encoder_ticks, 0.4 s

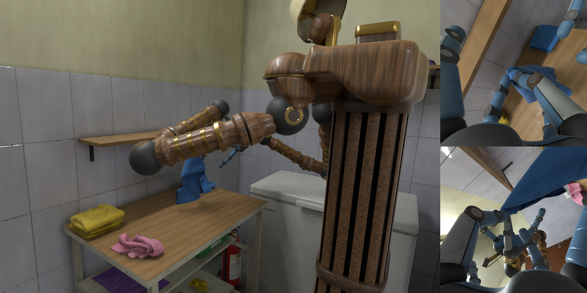R joints 94 40 -96 134 90 -40 -136, 592 -121 377, 54 84 -4, -83 53 -17, 36, tips 0 -28 179, 146 0 158, 0 28 179, -146 0 157. L joints 41 70 -80 139 31 -85 151, 647 -8 410, 76 -38 -53, -44 -90 0, 0, tips 0 7 180, 116 0 177, 6 -12 183, -116 0 177. Torso joints 381. Base. Camera -207 993 592, 57 -80 -17, -81 -58 3
3118,2505,954,3578,3067,1598,503,36,0,-28,179,146,0,158,0,28,179,-146,0,157,2512,2844,1142,3635,2406,1079,3764,0,0,7,180,116,0,177,6,-12,183,-116,0,177,381,0,0,2048

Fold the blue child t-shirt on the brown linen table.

3107,2486,948,3572,3062,1615,485,36,0,-28,179,146,0,157,0,28,179,-146,0,158,2496,2846,1141,3631,2390,1058,3782,0,0,-5,174,116,0,177,0,9,172,-116,0,177,381,0,0,2048
